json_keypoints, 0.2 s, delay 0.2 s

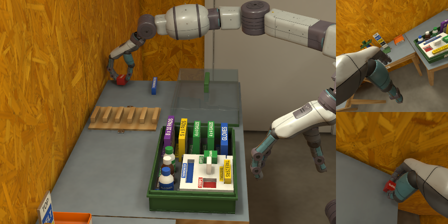R 966 -648 40, 0 0 -100, 96 -29 0, 31, tips 22 33 153, 30 85 154, 6 84 154. L 544 500 273, 0 0 -100, -100 0 0, 119, tips 21 14 152, 30 -130 154, 6 -130 154. Base. Camera 848 1505 913, -3 -90 -44, -100 5 -2
{"right": {"points": [965.9, -648.2, 160.4, 941.3, -640.8, 40.5, 990.3, -655.4, 40.4], "thumb": [21.7, 32.9, 152.7], "index": [30.0, 84.6, 154.1], "middle": [5.8, 84.4, 154.4]}, "left": {"points": [543.8, 499.5, 392.8, 474.2, 499.5, 272.8, 613.2, 499.5, 272.7], "thumb": [21.5, 13.7, 151.9], "index": [29.9, -129.6, 153.6], "middle": [5.8, -130.1, 154.5]}, "base": [0.0, 0.0, 0.000]}

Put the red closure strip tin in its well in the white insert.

{"right": {"points": [966.0, -648.0, 176.1, 948.5, -642.8, 56.1, 983.3, -653.2, 56.1], "thumb": [22.5, 45.7, 149.9], "index": [30.1, 75.8, 152.3], "middle": [5.8, 78.6, 152.4]}, "left": {"points": [543.6, 499.8, 392.9, 474.0, 499.9, 272.9, 613.0, 499.7, 272.8]}, "base": [-0.1, -0.1, 0.000]}
